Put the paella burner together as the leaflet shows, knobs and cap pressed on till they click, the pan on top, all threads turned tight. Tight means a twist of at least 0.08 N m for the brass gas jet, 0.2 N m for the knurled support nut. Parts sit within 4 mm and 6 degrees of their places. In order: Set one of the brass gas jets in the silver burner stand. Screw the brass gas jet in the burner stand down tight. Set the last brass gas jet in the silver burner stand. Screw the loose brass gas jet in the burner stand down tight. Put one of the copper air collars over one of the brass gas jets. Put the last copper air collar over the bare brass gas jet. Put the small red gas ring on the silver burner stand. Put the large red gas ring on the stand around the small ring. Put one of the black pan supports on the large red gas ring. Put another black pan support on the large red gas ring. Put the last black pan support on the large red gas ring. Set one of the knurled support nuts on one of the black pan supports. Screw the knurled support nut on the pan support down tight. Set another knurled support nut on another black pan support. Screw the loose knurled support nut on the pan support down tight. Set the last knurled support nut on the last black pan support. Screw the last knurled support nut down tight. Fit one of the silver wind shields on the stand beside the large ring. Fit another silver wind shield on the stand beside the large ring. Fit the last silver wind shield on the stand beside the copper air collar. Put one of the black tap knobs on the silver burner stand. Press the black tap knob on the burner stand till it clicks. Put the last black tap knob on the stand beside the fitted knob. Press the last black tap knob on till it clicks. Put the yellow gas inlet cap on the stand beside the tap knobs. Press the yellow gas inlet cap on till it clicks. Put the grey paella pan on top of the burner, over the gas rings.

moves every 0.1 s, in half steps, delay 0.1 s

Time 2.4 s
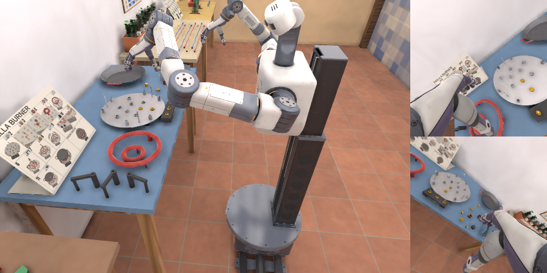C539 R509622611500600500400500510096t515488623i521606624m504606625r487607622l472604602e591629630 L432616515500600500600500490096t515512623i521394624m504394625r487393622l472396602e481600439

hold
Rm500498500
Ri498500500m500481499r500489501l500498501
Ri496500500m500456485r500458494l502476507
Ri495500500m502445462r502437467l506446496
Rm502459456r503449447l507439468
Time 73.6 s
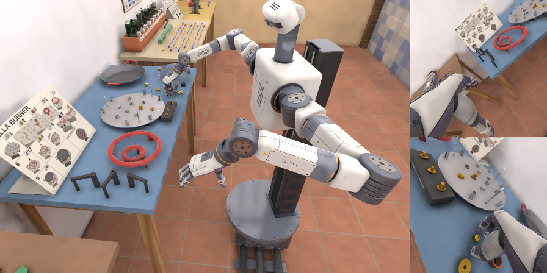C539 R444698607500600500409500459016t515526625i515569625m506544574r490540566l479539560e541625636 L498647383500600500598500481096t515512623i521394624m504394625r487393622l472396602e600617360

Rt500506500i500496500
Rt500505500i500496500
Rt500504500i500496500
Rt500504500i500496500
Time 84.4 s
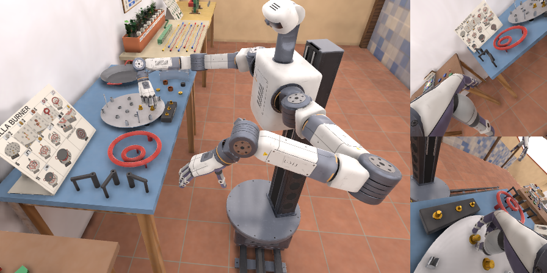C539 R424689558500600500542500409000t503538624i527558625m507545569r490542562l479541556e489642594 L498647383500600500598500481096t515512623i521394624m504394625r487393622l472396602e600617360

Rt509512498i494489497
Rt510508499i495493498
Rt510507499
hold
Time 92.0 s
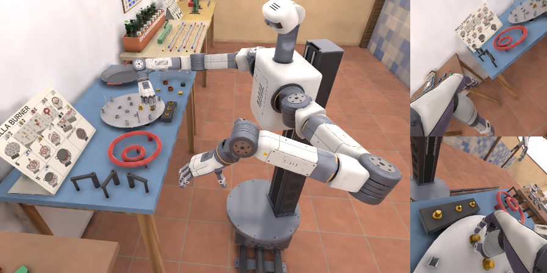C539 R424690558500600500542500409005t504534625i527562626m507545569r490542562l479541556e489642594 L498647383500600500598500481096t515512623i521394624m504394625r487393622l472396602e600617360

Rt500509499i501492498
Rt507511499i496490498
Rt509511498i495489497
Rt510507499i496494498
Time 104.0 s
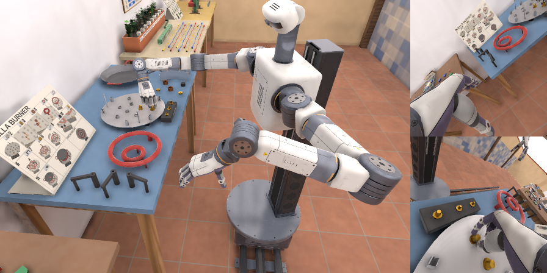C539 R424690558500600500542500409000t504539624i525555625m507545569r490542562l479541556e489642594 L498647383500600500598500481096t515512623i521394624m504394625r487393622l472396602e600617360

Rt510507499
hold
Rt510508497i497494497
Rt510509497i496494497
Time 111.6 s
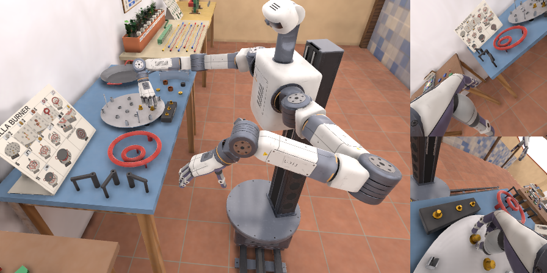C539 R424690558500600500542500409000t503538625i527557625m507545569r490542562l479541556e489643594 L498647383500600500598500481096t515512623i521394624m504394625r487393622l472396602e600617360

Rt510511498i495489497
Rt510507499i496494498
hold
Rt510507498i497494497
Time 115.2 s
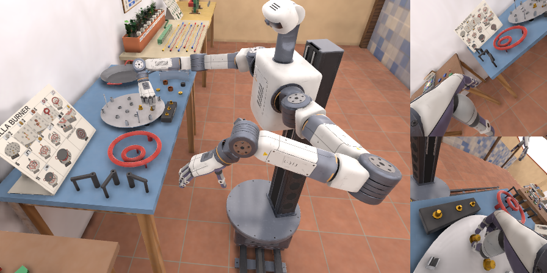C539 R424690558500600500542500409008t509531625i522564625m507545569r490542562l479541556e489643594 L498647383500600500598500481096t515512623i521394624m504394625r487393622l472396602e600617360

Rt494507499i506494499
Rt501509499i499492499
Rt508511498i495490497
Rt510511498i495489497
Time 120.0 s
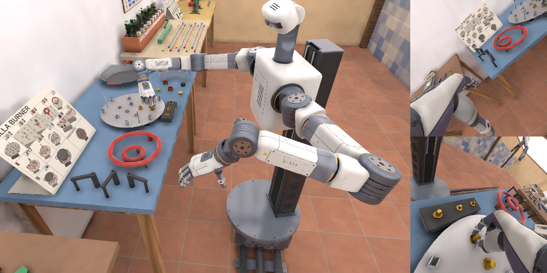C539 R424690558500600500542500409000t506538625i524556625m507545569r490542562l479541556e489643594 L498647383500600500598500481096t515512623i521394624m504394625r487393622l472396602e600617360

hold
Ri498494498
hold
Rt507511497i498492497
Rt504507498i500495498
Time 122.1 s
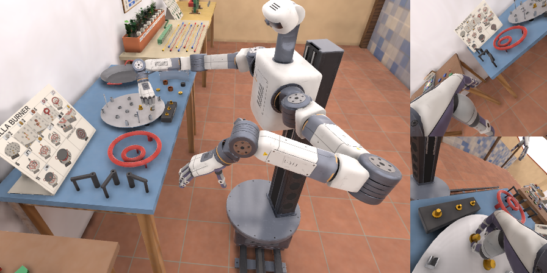C539 R424691558500600500542500409009t515530625i515564625m507543574r490540566l478539559e489643593 L498647383500600500598500481096t515512623i521394624m504394625r487393622l472396602e600617360

Rt501502500i500499500
Rt500506500i500495500
hold
Rt500505500i500495500
R500500500t500501499i500497499
Rt501508497i502491497m500500498r500500499l501500499
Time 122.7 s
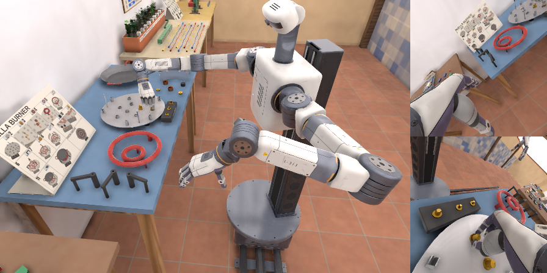C539 R424691558500600500542500409003t515534624i516561625m507543574r490540565l479539559e489643593 L498647383500600500598500481096t515512623i521394624m504394625r487393622l472396602e600617360

Rt502515494i503484494m500500497r500500497l501501497
Rt502519493i503481493m500500497
Rm500500497r500500497
Rt502517494m500500497r500500497l501500498
Rm500500497l500500498
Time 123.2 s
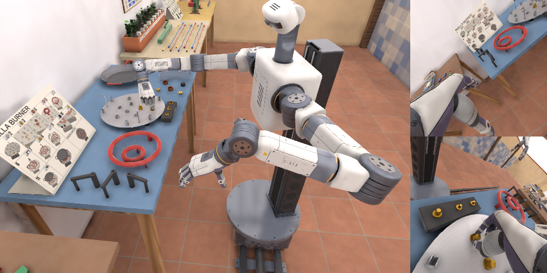C539 R424691558500600500542500409002t515535624i516560625m507544570r490540561l479540555e489643593 L498647383500600500598500481096t515512623i521394624m504394625r487393622l472396602e600617360

Rm500500497r500500497l500500498
Rm500500497r500501497l500500498
hold
R500498500500510500500m500500497r500501498l500501498
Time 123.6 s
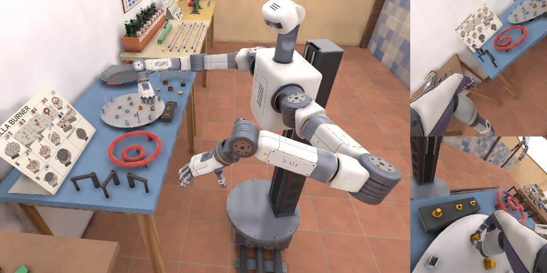C539 R424691558500600500542500409002t515535624i516560625m507544567r490541559l479540553e489643593 L498647383500600500598500481096t515512623i521394624m504394625r487393622l472396602e600617360

R500500500500548500500
R500500500500588500500m500500497r500501498
R500500503500610500500e577514597
R500500503500614500500i503483494m500501498r500501499l500501499
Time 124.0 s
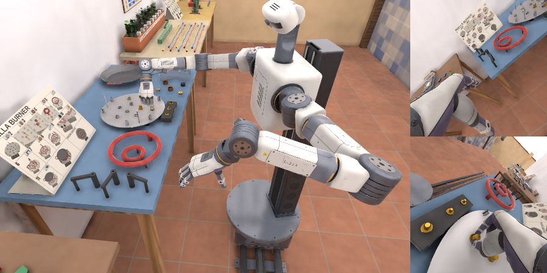C539 R424691558500600501482501402002t516535624i516560625m507544563r490542557l478541552e499646606 L498647383500600500598500481096t515512623i521394624m504394625r487393622l472396602e600617360

R500500500499606502500
R500500500499598502500
R500498500499570502500
R500498500499534502500
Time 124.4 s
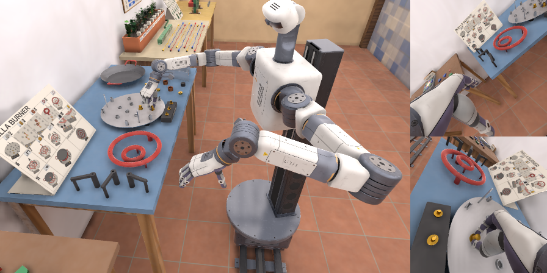C539 R424691558500600500433500426002t515535624i516560625m507545563r490542556l478542551e509644617 L498647383500600500598500481096t515512623i521394624m504394625r487393622l472396602e600617360

hold
hold
R500500500500532500500e504486508
R500500500501564498500
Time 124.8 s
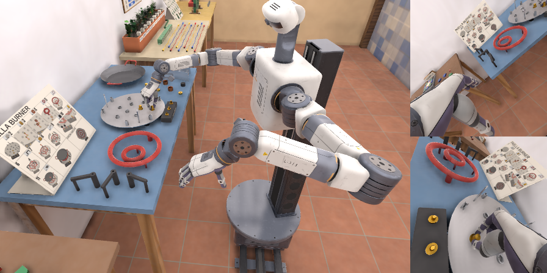C539 R424691558500600500421500439002t515535624i516560625m507545563r490542556l478542551e510643618 L498647383500600500598500481096t515512623i521394624m504394625r487393622l472396602e600617360

R500500500500582500500
R498500499500578500500
R497498500499552502500
hold
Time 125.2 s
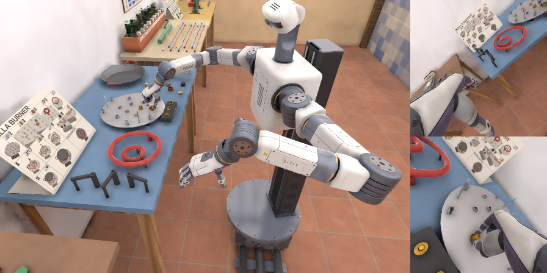C539 R424691558499600500403499477002t515535624i516559625m507545562r490542556l478542551e511643618 L498647383500600500598500481096t515512623i521394624m504394625r487393622l472396602e600617360

R499498502500504500500
hold
hold
R498500499500532500500
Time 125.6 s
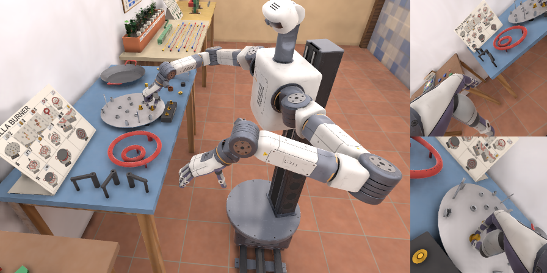C539 R424691558499600500402499478003t516534624i516559625m507545562r490542556l478542551e511643618 L498647383500600500598500481096t515512623i521394624m504394625r487393622l472396602e600617360

R500500500500564500500
R500500500500580500500
R498500499501578498500
R498498499500550500500
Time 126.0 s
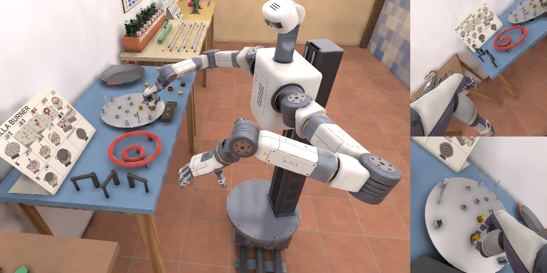C539 R424691557500600500405500531002t515535624i516559625m507545562r490542556l478542551e506647612 L498647383500600500598500481096t515512623i521394624m504394625r487393622l472396602e600617360

R499498502500522500500
R499498502
hold
hold
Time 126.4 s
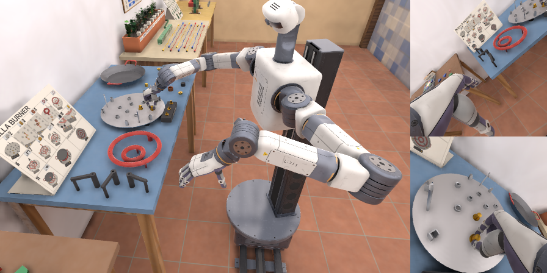C539 R424691558499600500407499536003t515534624i516559625m507545562r490542556l478542551e504648611 L498647383500600500598500481096t515512623i521394624m504394625r487393622l472396602e600617360

R500500500500530500500
R499500502500562500500
R497500500501582498500e456516439
R498498499501578498500
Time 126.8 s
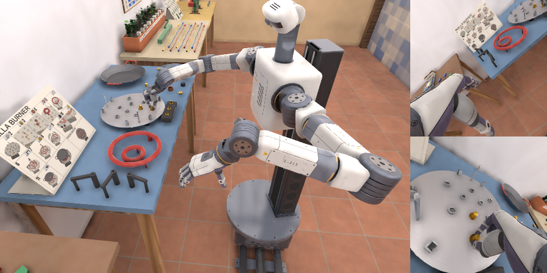C539 R424691558499600500425500566003t515534624i516559625m507545562r490542556l478542551e499651603 L498647383500600500598500481096t515512623i521394624m504394625r487393622l472396602e600617360

R500498500500550500500
R499498502500520500500
Rt505518494i502485494r499501499
hold
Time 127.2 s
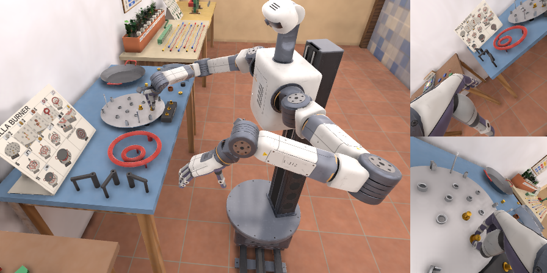C539 R424691558499600500441499581003t513534624i516559625m507545562r490543556l478542551e495652598 L498647383500600500598500481096t515512623i521394624m504394625r487393622l472396602e600617360

R500500500
Rt503510497i501492497
Rt500501500i500500501r501500500
Rt500498500i500502500
Rt500496500i500504500
hold
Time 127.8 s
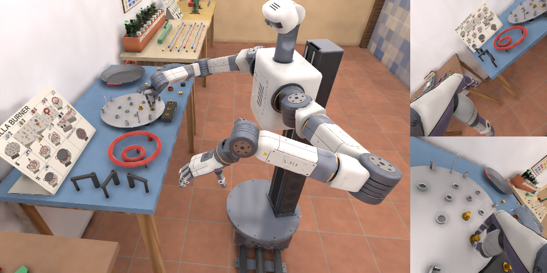C539 R424691558499600500441499581006t513532625i516561626m507545562r490543556l478542551e495652598 L498647383500600500598500481096t515512623i521394624m504394625r487393622l472396602e600617360

hold
R500500500t501499500m500499504r499500503l500499503
Rr499499504
Rt501499500i499501500m499499508r500498507l501498506
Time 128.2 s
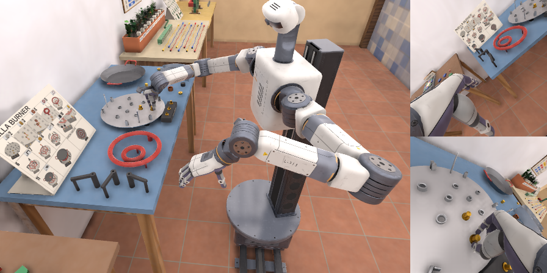C539 R424691558500600500441499581010t513529624i516564625m507544564r490543557l478541552e495652598 L498647383500600500598500481096t515512623i521394624m504394625r487393622l472396602e600617360

Rm499500505r500499504l501499503
Rt501500500r500501503l500500503
Rm500500502r500500502l500500502
Rm500500502
R500500500500494500500m500500502
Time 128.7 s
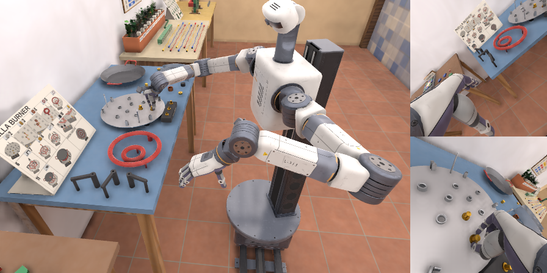C539 R424691558500600500441500581010t515529624i515565626m506543571r490542564l478540558e495652598 L498647383500600500598500481096t515512623i521394624m504394625r487393622l472396602e600617360

R500500500500460500500m500500502r500500502l501500501
R500500500498422499500m500500502r500500502
R500500503498400499500r500499501e552472577
R502500501500394500500m500501502r500499501l500499501
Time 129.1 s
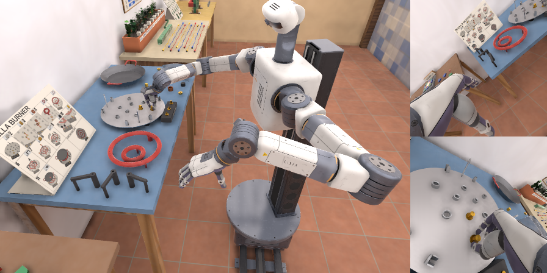C539 R424691557500600500417500555010t515529624i515565626m506543573r490541566l479540559e502649608 L498647383500600500598500481096t515512623i521394624m504394625r487393622l472396602e600617360

R502500501499392502500
R500500500499394502500
R500498500499402502500e529468537
R500500500497408500500
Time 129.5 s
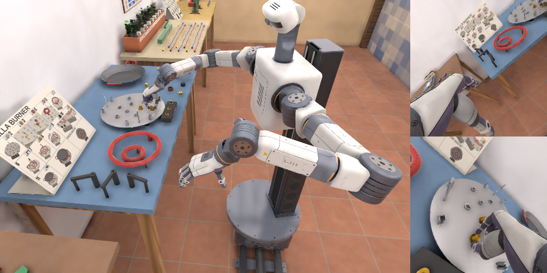C539 R424691557500600501403501476010t515529624i515565626m506544575r490540566l479539560e510643618 L498647383500600500598500481096t515512623i521394624m504394625r487393622l472396602e600617360

R499498502497412500500
R499498502497412500500
R499498502499410502500
R498500499500406500500
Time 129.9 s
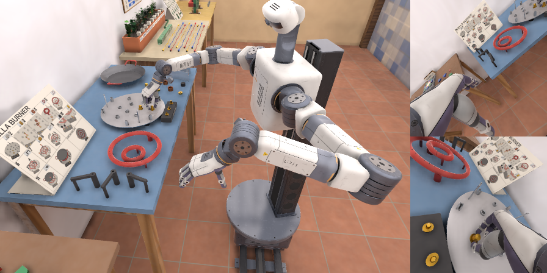C539 R424691558500600500429500429010t515529624i515565626m506544575r490540566l479539560e509642617 L498647383500600500598500481096t515512623i521394624m504394625r487393622l472396602e600617360

R498500499500400500500
R498500499500398500500
R500498500499404502500
R501498498500438500500
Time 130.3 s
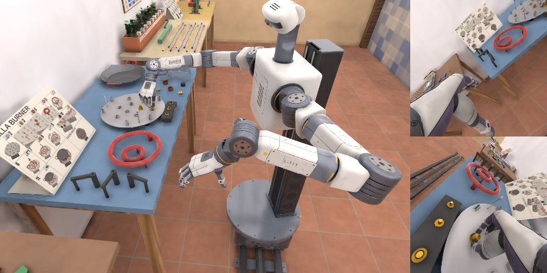C539 R424691558500600500498500400010t515529624i515565626m506544575r490540566l479539560e498645606 L498647383500600500598500481096t515512623i521394624m504394625r487393622l472396602e600617360

R501498498500474500500
hold
hold
Rt500501500i500498500
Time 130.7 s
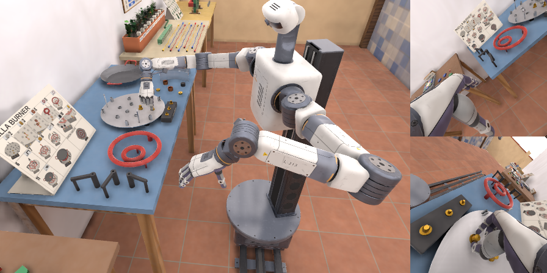C539 R424691558500600500509500400010t515529624i515565626m506544575r490540566l479539560e496644603 L498647383500600500598500481096t515512623i521394624m504394625r487393622l472396602e600617360

Rt500505500i501494500
hold
Rt500504500i501494500
Rt501500500i500498500
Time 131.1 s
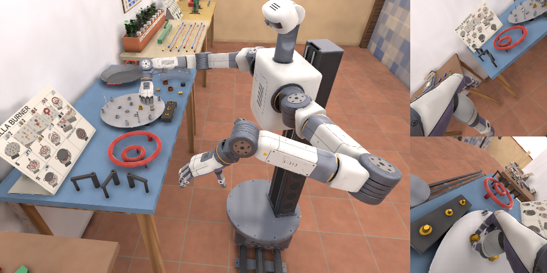C539 R424691558500600500509500400005t515532624i516561626m506544575r490540566l479539560e496644603 L498647383500600500598500481096t515512623i521394624m504394625r487393622l472396602e600617360

Rt501507498i501491497m500500498r500500499l500501499
Rt501514495i502485494m500500497r500500497l501500497
Rt502518493i503481492m500500497
Rm500500497r500500497l501501497
Rt502517494m500500497r500500497l501501497
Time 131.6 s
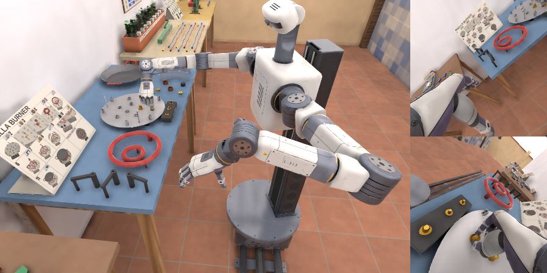C539 R424691557500600500509500400002t515534624i516559625m506544572r490540564l479539557e496644603 L498647383500600500598500481096t515512623i521394624m504394625r487393622l472396602e600617360

Rm500500497r500500497
Rm500500497r500500497l500500498
hold
Rm500500497r500501497l500500498
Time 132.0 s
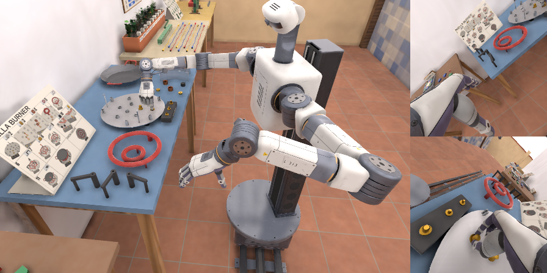C539 R424691557500600500509500400002t515534624i516559625m507544568r490540560l479540554e496644603 L498647383500600500598500481096t515512623i521394624m504394625r487393622l472396602e600617360

R499500502500506500500e504492508
R499500502500528500500m500500497l500501498
R500500503500552500500m500500497r499501498
R500500503500566500500
R499500502500568500500
